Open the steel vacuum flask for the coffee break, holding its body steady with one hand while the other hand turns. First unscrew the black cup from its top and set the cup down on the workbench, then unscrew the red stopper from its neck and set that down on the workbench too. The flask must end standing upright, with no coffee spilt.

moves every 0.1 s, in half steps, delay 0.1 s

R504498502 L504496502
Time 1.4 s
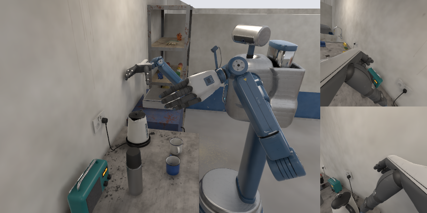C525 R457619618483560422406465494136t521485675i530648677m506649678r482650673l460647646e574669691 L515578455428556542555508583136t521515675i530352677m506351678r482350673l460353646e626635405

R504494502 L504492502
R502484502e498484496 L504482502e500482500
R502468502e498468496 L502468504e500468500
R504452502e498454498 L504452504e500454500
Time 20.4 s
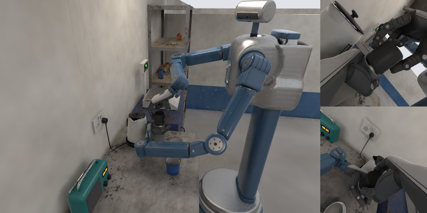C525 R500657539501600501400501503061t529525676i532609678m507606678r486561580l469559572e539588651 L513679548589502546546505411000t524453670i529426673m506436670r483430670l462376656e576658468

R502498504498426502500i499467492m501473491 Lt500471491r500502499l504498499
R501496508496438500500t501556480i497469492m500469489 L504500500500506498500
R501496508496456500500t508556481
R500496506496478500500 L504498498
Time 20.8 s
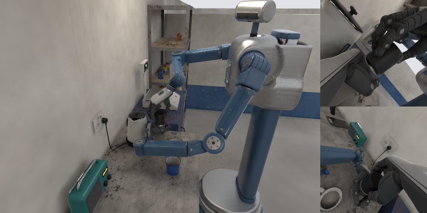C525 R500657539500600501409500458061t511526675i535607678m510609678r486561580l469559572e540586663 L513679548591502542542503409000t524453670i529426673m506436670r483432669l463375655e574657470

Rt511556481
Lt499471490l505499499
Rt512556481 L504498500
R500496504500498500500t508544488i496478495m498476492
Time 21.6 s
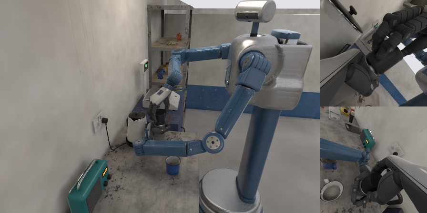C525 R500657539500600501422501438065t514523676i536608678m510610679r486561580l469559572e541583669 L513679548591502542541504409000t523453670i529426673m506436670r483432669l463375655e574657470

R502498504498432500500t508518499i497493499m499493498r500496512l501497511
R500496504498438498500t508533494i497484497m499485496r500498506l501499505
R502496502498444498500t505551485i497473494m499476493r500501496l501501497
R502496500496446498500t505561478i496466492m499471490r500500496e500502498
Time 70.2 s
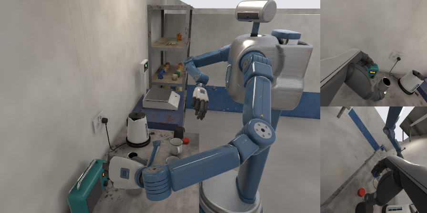C525 R569664560476594476503476403083t521514676i534619678m509619678r486558594l469556585e574610714 L467640416500554584600504497104t521496677i530371678m505371678r482371673l461368653e594608414

hold
hold
hold
hold
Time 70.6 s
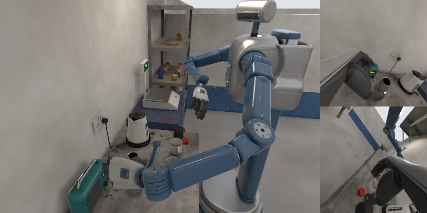C525 R569664560476594476503476403083t521514676i534619678m509619678r486558594l469556585e574610714 L467641416500554584600504497104t521496677i530371678m505371678r482371673l461368653e593608414

hold
hold
hold
hold
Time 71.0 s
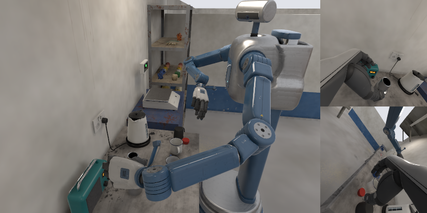C525 R569664560476594476503476403083t521514676i534619678m509619678r486558594l469556585e574610714 L467640416500554584600504497104t521496677i530371678m505371678r482371673l461368653e593608414

done
